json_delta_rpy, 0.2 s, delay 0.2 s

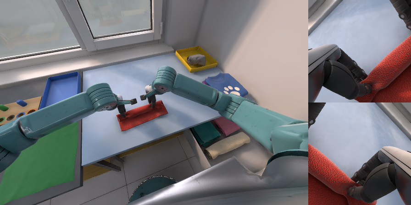R 520 -127 734, -19 4 -98, 98 6 -18, 6, tips 15 27 125, 22 48 125, 3 49 126. L 513 21 733, -19 -5 -98, -98 4 19, 6, tips 15 -28 125, 21 -49 125, 4 -49 126. Base. Head -20 54. Camera 201 -25 1205, 55 -20 -81, -34 -94 0

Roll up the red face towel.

{"right": {"position": {"x": 0.2, "y": 0.1, "z": 3.3}, "rotation": {"roll": -0.1, "pitch": -4.5, "yaw": 0.0}, "grip": 0.00}, "left": {"position": {"x": -0.3, "y": 0.1, "z": 3.7}, "rotation": {"roll": -0.1, "pitch": -4.5, "yaw": 0.0}, "grip": 0.00}}
